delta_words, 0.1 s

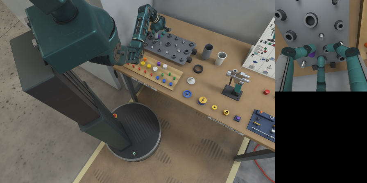R 27 907 833, 0 100 1, -97 1 -25, 29, tips 0 -23 152, 20 12 152, -20 12 152. Base. Camera 981, -11 90 42, 99 13 0

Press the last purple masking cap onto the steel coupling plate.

R left 2 near 58 tipnear 1 ccw 4 open 1t500501500i500500500m500500500 B500500500
